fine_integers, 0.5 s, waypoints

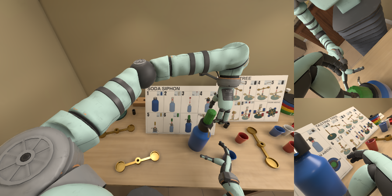R 458 -48 101, 45 86 -25, 88 -47 -2, 81, tips 13 -25 95, 18 103 96, 4 104 96. L 474 7 304, 17 12 -98, 83 52 20, 49, tips 13 -8 104, 18 -70 105, 3 -70 105. Base. Head 34 38. Camera 98 47 647, 61 44 -66, 56 -83 -4
45803,-4767,10056,-17850,-10555,-13713,8060,1336,-2497,9456,1821,10338,9557,359,10360,9639,47433,742,30406,14748,26548,2802,4934,1326,-815,10424,1771,-7019,10515,340,-7000,10502,0,0,0,6005,6703

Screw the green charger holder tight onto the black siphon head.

36961,-8450,10480,-19142,-10442,-13298,8060,1329,-2493,9454,1813,10383,9529,395,10362,9634,36039,18,26351,14759,26595,2764,4932,1282,-825,10395,1797,-6995,10520,275,-7068,10529,0,-3,-1,6003,6704
